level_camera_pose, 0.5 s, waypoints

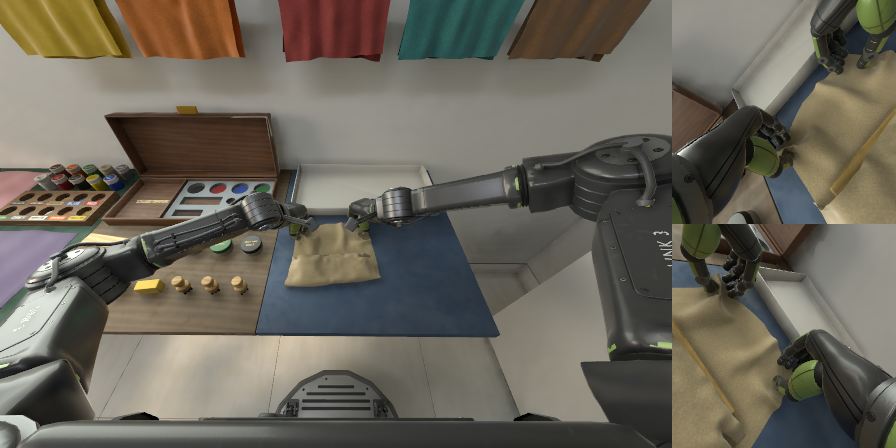R 67 515 429, -1 100 4, -47 -4 88, 18, tips 15 33 123, 21 65 125, 4 66 125, -12 63 122, -27 65 109. L -107 515 415, 0 100 2, -29 2 -96, 17, tips 15 -33 123, 20 -65 125, 4 -66 125, -12 -61 122, -28 -63 109. Base. Head 0 49. Camera 1330, 0 75 66, 100 0 0
R517629357499600504453496588018t500500500i500500500m500500500r500500500l500500500 L473629354500600502471502404017t500500500i500500500m500500500r500500500l500500500 B500500500 E500500

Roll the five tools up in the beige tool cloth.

R517629357500600504453496588000t501514496i500490498m500495499r500496500l500496500 L473630354499600502471502404000t501487496i500508498m500505499r499501500l500501500
